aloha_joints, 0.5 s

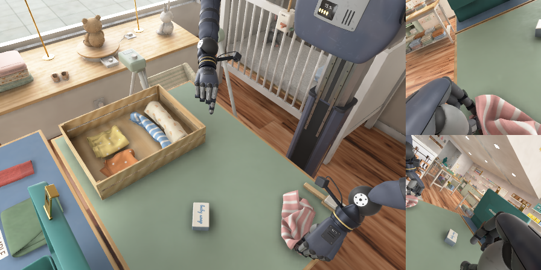R joints -6 68 -41 120 6 4 37, 381 -176 993, 34 40 -85, 55 65 53, 18, tips 15 24 124, 15 70 126, 6 44 74, -10 41 66, -21 39 60. L joints 37 58 -95 96 -12 -32 118, 431 279 819, 4 -24 -97, -99 -16 0, 0, tips 17 -40 123, 17 -56 124, 7 -45 63, -10 -43 55, -22 -42 51. Torso joints 879. Base. Camera 870 332 1604, -46 -51 -72, -77 64 3
[0.643, 1.017, -1.654, 1.668, -0.217, -0.565, 2.065, 0.00, 0.017, -0.040, 0.123, 0.017, -0.056, 0.124, 0.007, -0.045, 0.063, -0.010, -0.043, 0.055, -0.022, -0.042, 0.051, -0.109, 1.188, -0.707, 2.091, 0.100, 0.063, 0.646, 0.19, 0.015, 0.024, 0.124, 0.015, 0.070, 0.126, 0.006, 0.044, 0.074, -0.010, 0.041, 0.066, -0.021, 0.039, 0.060, 0.879, 0.000, 0.000, 0.000]

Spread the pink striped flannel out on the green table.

[0.700, 1.072, -1.670, 1.753, -0.123, -0.590, 1.989, 0.00, 0.016, -0.044, 0.122, 0.017, -0.053, 0.123, 0.007, -0.045, 0.063, -0.010, -0.043, 0.056, -0.021, -0.042, 0.051, -0.111, 1.187, -0.706, 2.090, 0.099, 0.064, 0.645, 0.19, 0.015, 0.024, 0.125, 0.015, 0.070, 0.126, 0.006, 0.044, 0.074, -0.010, 0.041, 0.066, -0.021, 0.039, 0.060, 0.879, 0.000, 0.000, 0.001]
